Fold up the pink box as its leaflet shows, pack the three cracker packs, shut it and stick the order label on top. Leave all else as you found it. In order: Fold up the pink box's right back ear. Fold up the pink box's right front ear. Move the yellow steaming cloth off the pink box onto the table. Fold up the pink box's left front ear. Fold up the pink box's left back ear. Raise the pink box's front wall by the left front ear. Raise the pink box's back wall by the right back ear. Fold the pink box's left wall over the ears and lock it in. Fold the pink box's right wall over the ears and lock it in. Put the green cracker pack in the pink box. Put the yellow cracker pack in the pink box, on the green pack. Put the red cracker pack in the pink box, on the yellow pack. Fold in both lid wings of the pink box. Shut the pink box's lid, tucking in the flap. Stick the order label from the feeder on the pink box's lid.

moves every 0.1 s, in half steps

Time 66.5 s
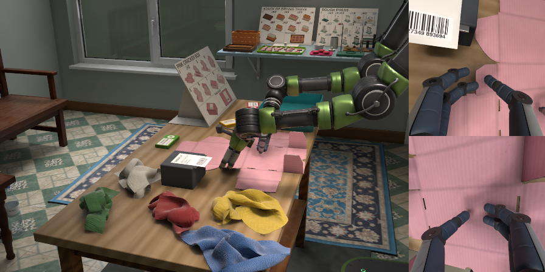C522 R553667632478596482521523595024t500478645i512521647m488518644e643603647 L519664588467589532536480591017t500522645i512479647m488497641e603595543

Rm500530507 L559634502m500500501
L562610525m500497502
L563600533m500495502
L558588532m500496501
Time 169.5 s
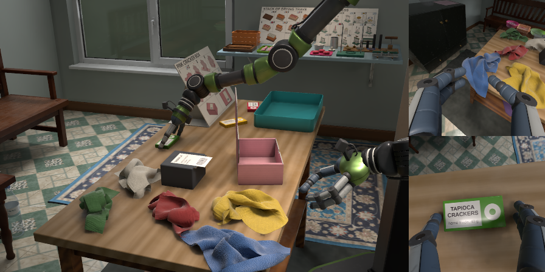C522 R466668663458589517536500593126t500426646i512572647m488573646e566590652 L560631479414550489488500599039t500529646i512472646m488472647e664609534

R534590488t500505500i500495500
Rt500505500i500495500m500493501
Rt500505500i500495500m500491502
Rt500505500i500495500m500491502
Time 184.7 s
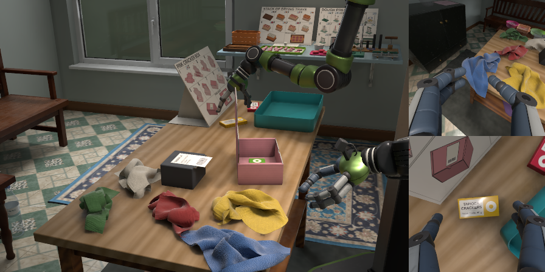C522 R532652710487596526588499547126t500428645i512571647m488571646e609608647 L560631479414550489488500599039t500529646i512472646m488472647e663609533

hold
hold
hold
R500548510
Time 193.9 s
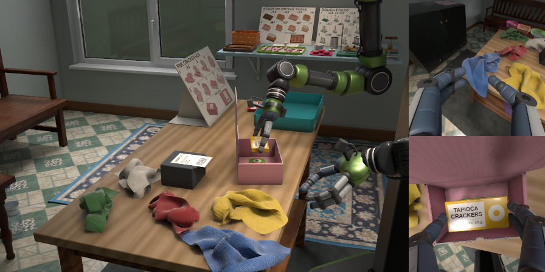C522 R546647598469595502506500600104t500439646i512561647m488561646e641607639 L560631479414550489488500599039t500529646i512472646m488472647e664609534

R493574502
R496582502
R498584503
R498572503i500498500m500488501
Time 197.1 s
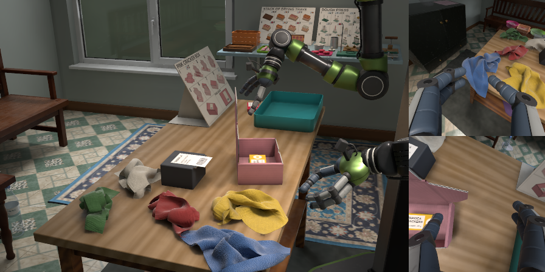C522 R540624645445582516492476597126t500428646i512571646m488571646e637608628 L560631479414550489488500599039t500529646i512472646m488472647e664609534

R448466669554468531500
R450468671557464531500
R453470673562460528500
R459474665562460525500
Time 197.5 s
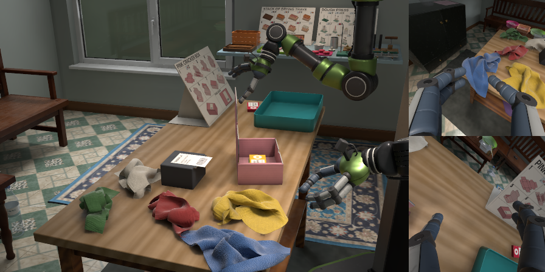C522 R532617671429566525482448584126t500428646i512571646m488571646e627609630 L560631479414550489488500599039t500529646i512472646m488472647e664609534

R471482624548470517500
R483494575
hold
R492504514507498500500
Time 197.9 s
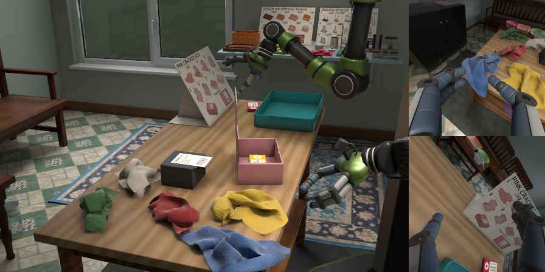C522 R529614686421555527476432569126t500428646i512571646m488571646e621609634 L560631479414550489488500599039t500529646i512472646m488472647e664609534

hold
hold
R489498554522484504500
R483492608545468507500
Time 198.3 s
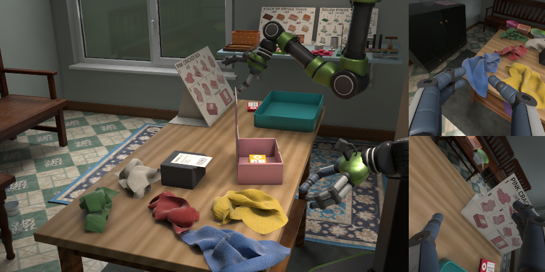C522 R529614687420554528476429566126t500428646i512571646m488571646e620609635 L560631479414550489488500599039t500529646i512472646m488472647e663609534

R483490656565452507500
R489496675574444502500
R502504681579440495500
R513514679581438487500
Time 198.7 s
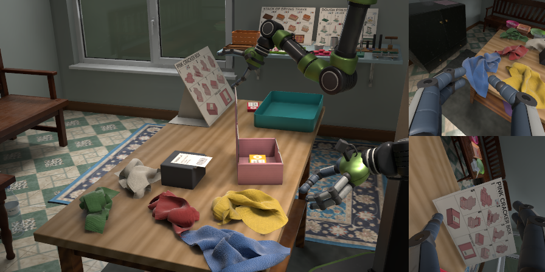C522 R527611711412542522465411529126t500428646i512571646m488571646e612608646 L560631479414550490488500599039t500529646i512472646m488472647e664609534

R526524674579436480500
R536532669576434470500
R548544663574434463500
R561552660570436455500
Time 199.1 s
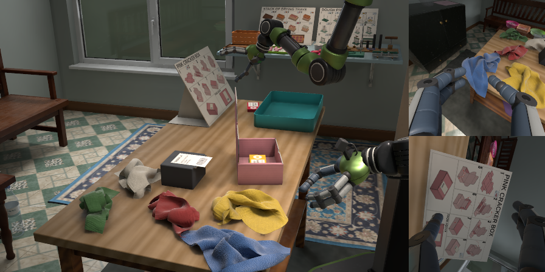C522 R532614736412546509453414478126t500428646i512571646m488571646e606604660 L560630480414550489488500599039t500529646i512472646m488472647e664609534

R574558653563436450500
R586562647560436445500
R597564640554438440500
R604566633550438435500
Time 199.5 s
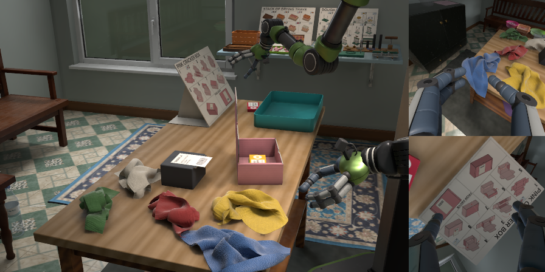C522 R544623758425567498449441437126t500428646i512571646m488571646e603599674 L560631480414550489488500599039t500529646i512472646m488472647e663609533

R613568625542440429500
R618574616536440424500
R618576599528440421500
R614576578523442417500
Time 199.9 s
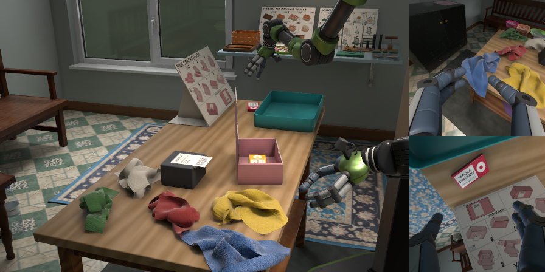C522 R563634775456590494458474413126t500428646i512571646m488571646e602592685 L560630480414550489488500599039t500529646i512472646m488472647e662609532

R591574542516442417500
R558572504512446416500
R501570456506452426500
R451568422503462437500
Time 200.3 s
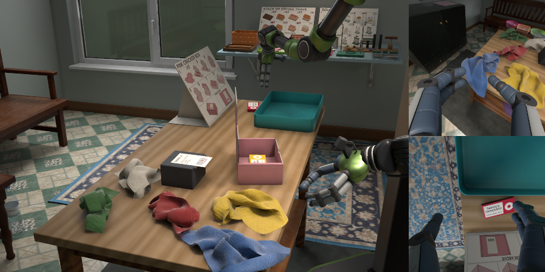C522 R576644780493600494477493403126t500428646i512571646m488571646e599591686 L560630480414550489488501599039t500529646i512472646m488472647e661609531

R415564407501474456500
R403556410499484472500
R417546434
R439534458498496493500
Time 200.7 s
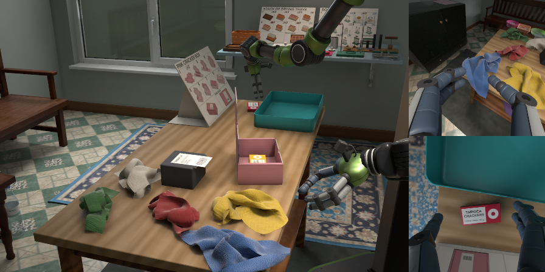C522 R564653764519598496490498400126t500428646i512571646m488571646e591593679 L560631478414550490488500599039t500529646i512472646m488472647e661609531

hold
R480516500
R490512510500502500500
hold
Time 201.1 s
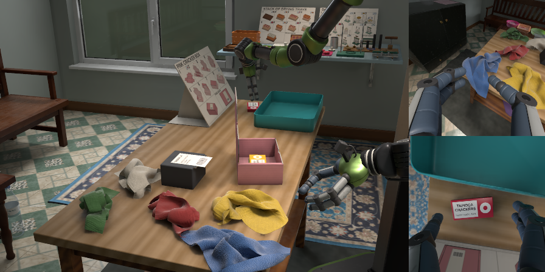C522 R559652761519598497491499400126t500428646i512571646m488571646e590592679 L560631478414550490488500599039t500529646i512472646m488472647e663609533

hold
hold
R504592505491500498500t500497499i500503500m500503500
R504648501487500497500
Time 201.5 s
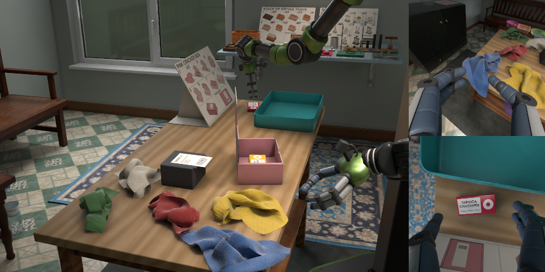C522 R558650763517599500491501400126t500428646i512572646m488572646e590591680 L560631479414550489488500599039t500529646i512472646m488472647e664609534

R507674490484502495500
R514666478t500499500
R521648463
R528630454481500488500
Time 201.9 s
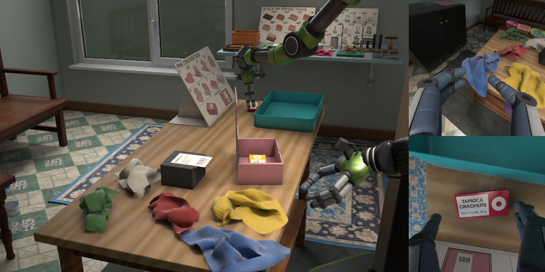C522 R557663767514599500490501400126t500425645i512574646m488574646e587586686 L560630480414550489488500599039t500529646i512472646m488472647e664609534

R528610454
R526594457
hold
hold
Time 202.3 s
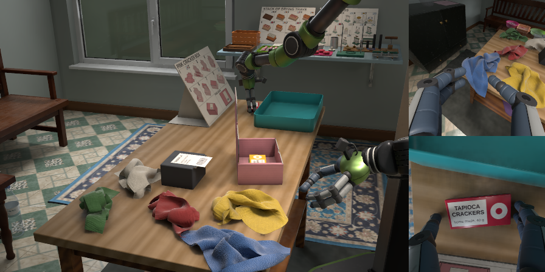C522 R558669765514599498491499400126t500425645i512574646m488574646e587587685 L561630480414550489488500599039t500529646i512472646m488472647e663609533

hold
hold
R514556475t500507501i500495500m500494501
R513548480i500494500m500493501
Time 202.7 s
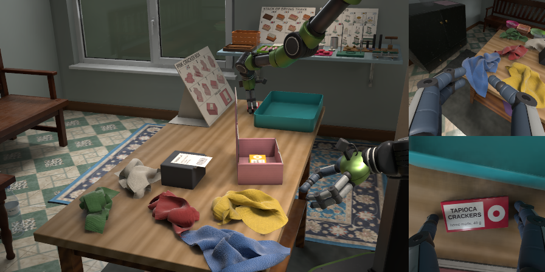C522 R558670763516599496491497400126t500421643i512573647m488575646e586587685 L560631479414550489488500599039t500529646i512472646m488472647e662609532

R512542484493502492500t500510503i500495500
R513536487t500511503i500495500m500492501
R513536490t500511502i500495500m500492501
R513536493i500495500m500492501
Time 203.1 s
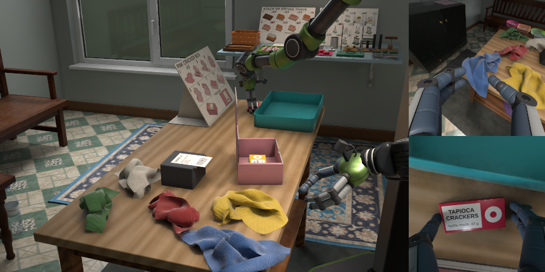C522 R559669762516599497491498400119t500430645i512565647m488569646e587588683 L560631479414550490488500599039t500529646i512472646m488472647e662609532

Rt500507501i500495500m500493501
R512546491t500506501i500495500m500494501
R513554487489500494500t500506500i500495500m500494500
Rt500505500i500495500m500495500
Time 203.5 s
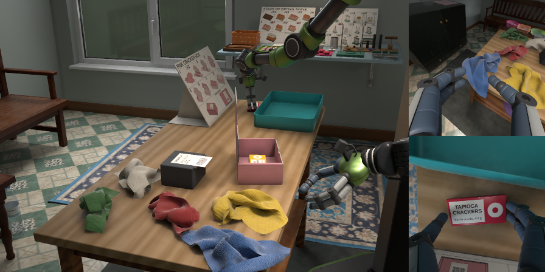C522 R558665765515599499491500400104t500438646i512559647m488561647e587588684 L560631479414550489488500599039t500529646i512472646m488472647e663609533

Rt500504500i500495500m500495500
Rt500505500i500495500m500495500
R515564474487502490500t500505500i500495500m500499500
Ri500495500
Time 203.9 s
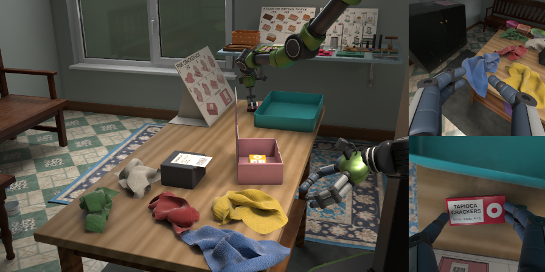C522 R558666765514599498491500400099t500441645i512555646m488558646e588588684 L560630480414550489488500599039t500529646i512472646m488472647e663609533

Rt500507500i500494500
Rt500508501i500494500
R511558476489500491500i500494500 B500500500
Rt500510502i500493501
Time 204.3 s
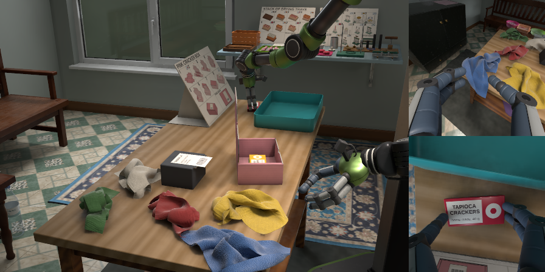C522 R558666764515599499491500400099t500439644i512553646m488559646e588589683 L560631479414550489488500599039t500529646i512472646m488472647e663609533

hold
R513558483i500493501
Ri500499500
Rt500506500i500499500
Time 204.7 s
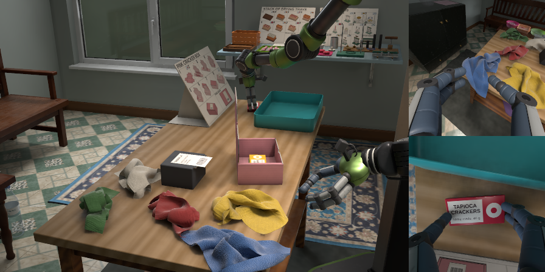C522 R558666764515599499491501400092t500445645i512551646m488559646e588589683 L560631479414550489488500599039t500529646i512472646m488472647e663609533

Ri500499500
Rt500506500
R515560481t500506500
Rt500503501i500497501m500497501
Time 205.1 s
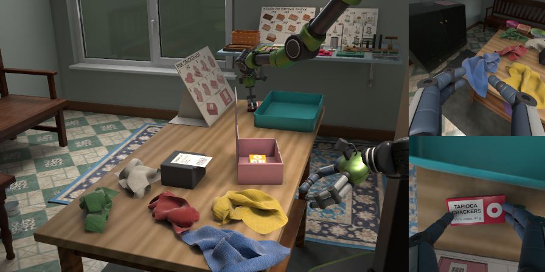C522 R558666764515599499491500400089t500449645i512552646m488560646e588589683 L560631479414550489488500599039t500529646i512472646m488472647e663609533

R513560480489500491500t500504501i500496501m500496501
hold
R513560480i500496500
R513560483488502493500t500499501i500501501m500500501
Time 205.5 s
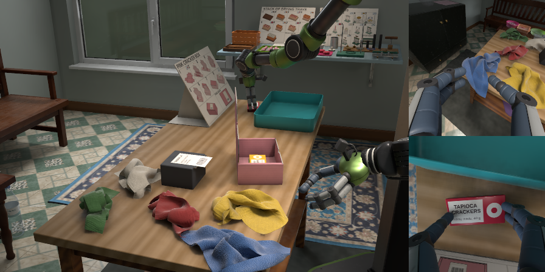C522 R558666764515599499491500400089t500448645i512552647m488559647e588589683 L560631479414550489488500599039t500529646i512472646m488472647e663609533

Rt500489501i500511501m500506501
Rt500484500i500515500m500509500
R513562483t500481499i500517499m500508499
Rt500482498
